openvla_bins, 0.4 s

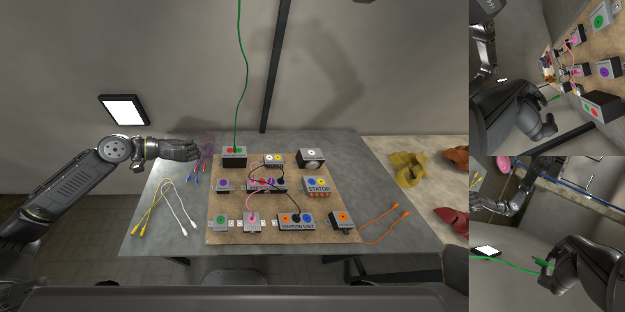R 15 -272 228, -57 -36 74, -80 43 -41, 0, tips 15 31 90, 16 49 91, 5 37 53, -9 36 47, -18 35 43. L -130 -23 510, 44 -28 85, -87 -36 33, 8, tips 15 -25 90, 15 -54 92, 5 -37 62, -8 -34 56, -18 -33 50. Base. Head 0 50. Camera 620, 0 -64 -77

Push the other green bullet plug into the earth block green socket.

128 128 128 128 128 128 0 128 128 128 128 128 128 128 128 128 128 128 128 128 128 128 186 129 141 128 154 153 25 128 128 128 128 128 128 128 128 128 128 128 128 128 128 128 128 128 128 128 128
